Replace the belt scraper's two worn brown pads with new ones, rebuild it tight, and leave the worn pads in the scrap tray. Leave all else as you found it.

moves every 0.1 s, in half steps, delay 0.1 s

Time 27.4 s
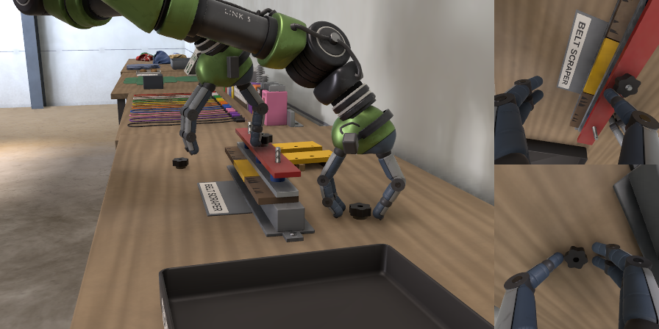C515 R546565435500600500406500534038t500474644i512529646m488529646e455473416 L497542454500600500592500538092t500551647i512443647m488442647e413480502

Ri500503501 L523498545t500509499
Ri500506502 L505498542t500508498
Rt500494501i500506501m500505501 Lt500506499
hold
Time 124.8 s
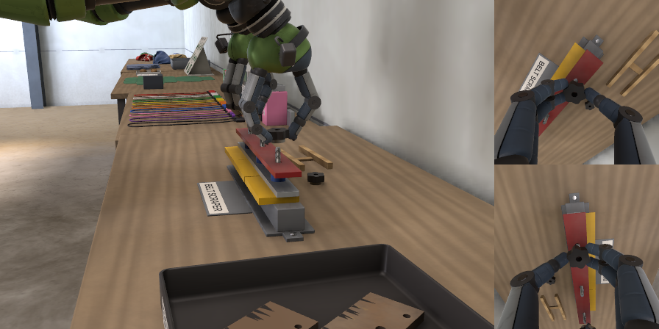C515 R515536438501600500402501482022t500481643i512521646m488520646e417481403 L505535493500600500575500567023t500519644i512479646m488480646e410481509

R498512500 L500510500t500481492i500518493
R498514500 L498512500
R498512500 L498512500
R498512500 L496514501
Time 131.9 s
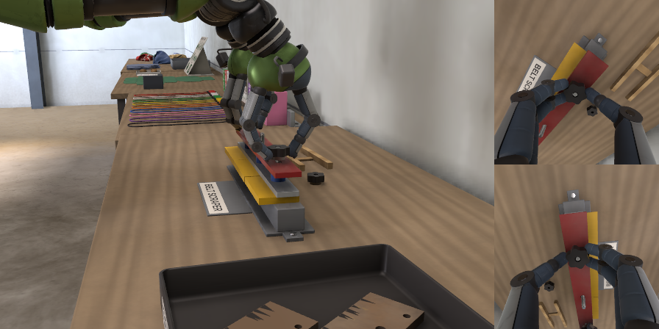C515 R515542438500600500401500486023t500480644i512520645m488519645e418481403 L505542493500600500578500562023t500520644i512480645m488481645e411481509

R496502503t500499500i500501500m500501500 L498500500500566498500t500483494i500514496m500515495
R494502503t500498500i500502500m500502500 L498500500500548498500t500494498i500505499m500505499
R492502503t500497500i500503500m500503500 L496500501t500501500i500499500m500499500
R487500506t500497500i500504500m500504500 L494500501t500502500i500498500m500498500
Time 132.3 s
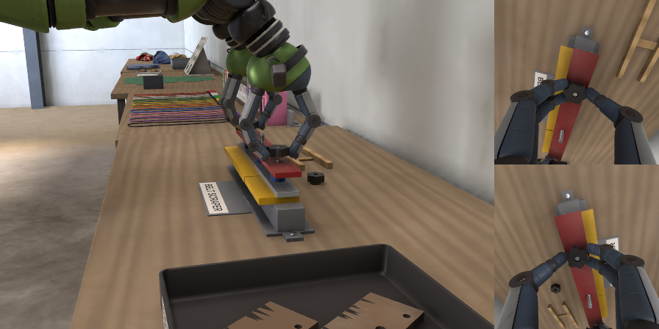C515 R515542438500600500400500496027t500477645i512522646m488521646e418481403 L505542493500600500594500533024t500521644i512479646m488480646e406481511

R479498507t500487501i500513501m500513501 L490500502t500503500i500497500m500497500
R469496511t500476500i500520501m500521501 L484498503t500504500i500496500m500496500
R462496514t500467499i500526501m500527501 L476496504t500513500i500488500m500487500
R456494517t500474499i500525500m500526500 L468496505t500524500i500480501m500480501
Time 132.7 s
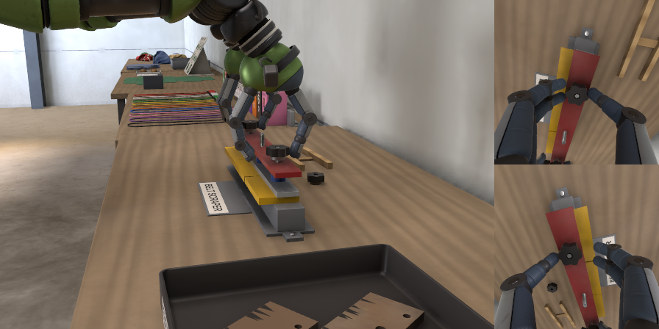C515 R512542439500600500400500496060t500460646i512537647m488536647e416481403 L504542493500600500595500531033t500526645i512476646m488476646e405481511

R456494519t500486500 L460496506t500534499i500474501m500474501
R467496511 L455496507t500527499i500475500m500475500
R483498507 L454496503t500514500
L471496482t500503500i500491499
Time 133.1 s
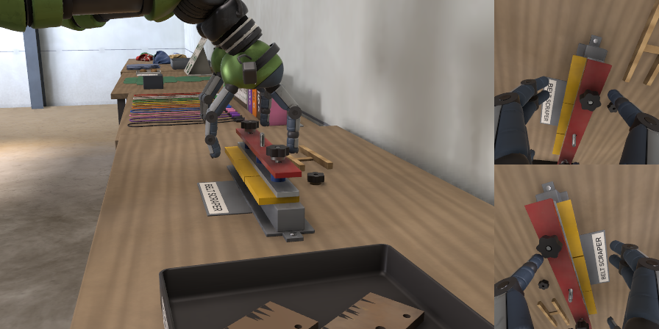C515 R505542442501600500400501496100t500440645i512557647m488557647e412481400 L498541494500600500595500532094t500559644i512448647m488448647e399481513

L491498459t500499501m500496500
L501498443
L495500442
L474500453
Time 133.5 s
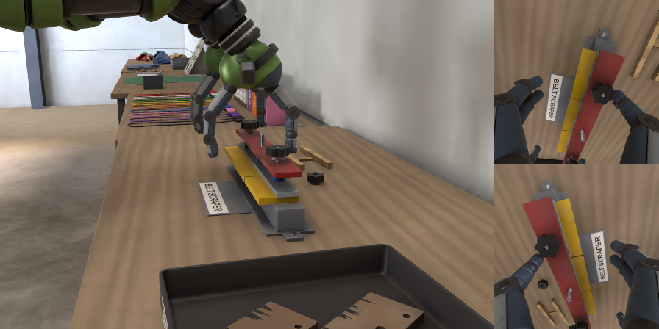C515 R505542442500600500400500496100t500440645i512558647m488558647e412481400 L496541490500600500595500532103t500562645i512443646m488442647e398481514

L455500471t500495501
L445500497
R496496501500500500500 L447500523t500493501
L461502547t500493501
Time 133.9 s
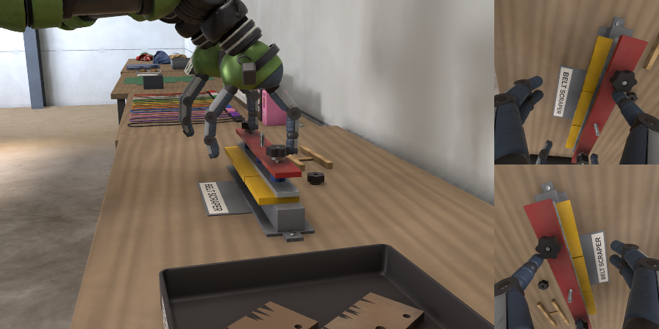C515 R505542442500600500400500496100t500440645i512558647m488558647e412481400 L490541482501600499595500530102t500561645i512443646m488442647e396481515

L480502564t500496501
L508504564t500502500
L534502547t500505500
L548500519t500508499
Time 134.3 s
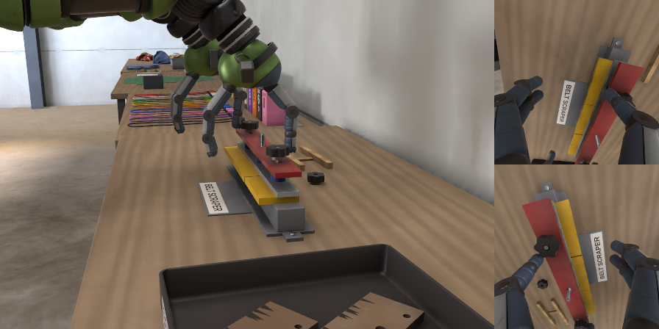C515 R505541442500600500400500496100t500440645i512558647m488558647e412481400 L487541492500600500595500531091t500550647i512443646m488442647e390481517

L551500490t500511499
L543498465t500511498
L528498447t500509498
R497500496 L501498443
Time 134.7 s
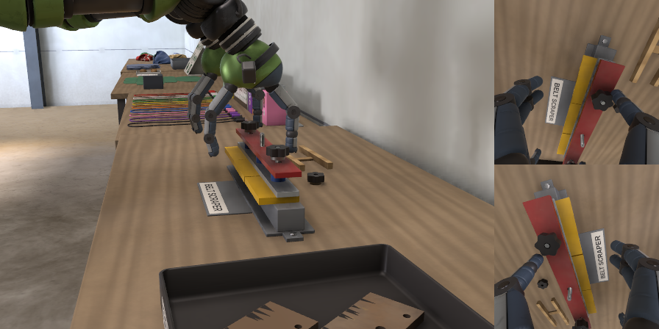C515 R505542443500600500400500496100t500440645i512558647m488558647e412481400 L495542491500600500595500532103t500562645i512443646m488442647e396481514

L478498449t500499500
L457498472t500498501
L447500498t500497501
L451500524t500495501
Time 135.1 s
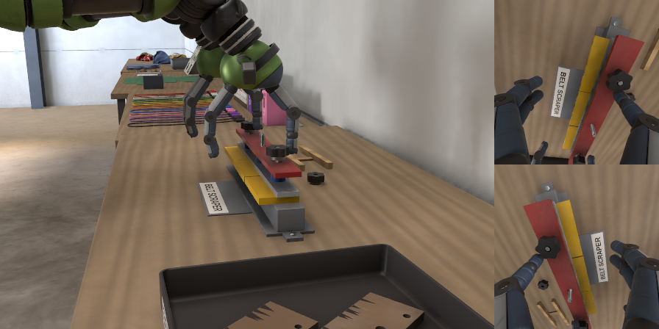C515 R505542442500600500400500496100t500440645i512558647m488558647e412481400 L492541483500600500595500531107t500566644i512443646m488442647e398481514

L461502545t500493501
L480502564t500494501
L500504573
L533502551t500505500
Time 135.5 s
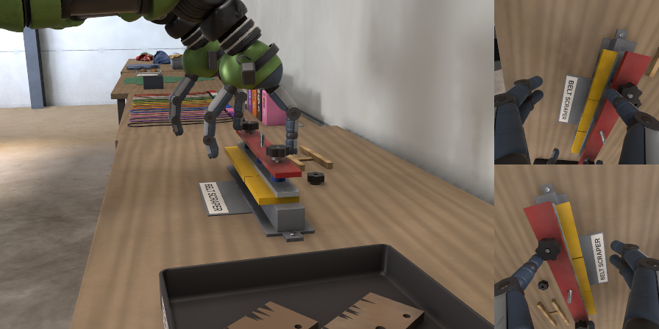C515 R505542441500600500400500496100t500440645i512558647m488558647e412481400 L486541488500600500596500529093t500552646i512443646m488442647e390481517

L550502524t500508499
L553500492t500509499
L548498468t500509498
L528496447t500507498
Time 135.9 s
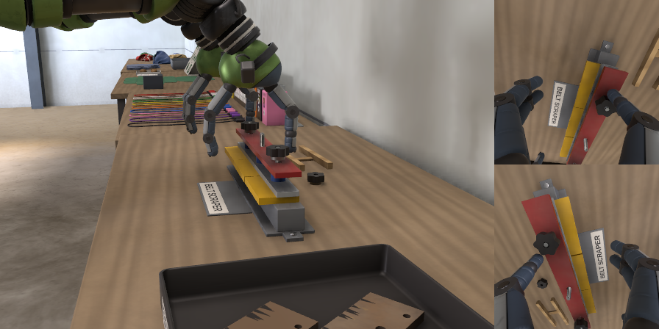C515 R505542443500600500400500496100t500440645i512558647m488558647e412481400 L493542493500600500595500532100t500559646i512443646m488442647e394481515

L505498443
L478496453t500499500
L459498470t500497501
L449500496t500497501
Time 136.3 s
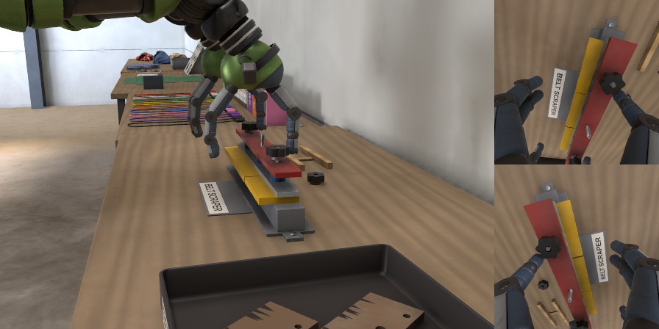C515 R505542442500600500400500496100t500440645i512558647m488558647e412481400 L494542484500600500595500532105t500564644i512443646m488442647e399481513

L451502520t500495501
L463502544t500493502
L476502563t500494501
L499504571
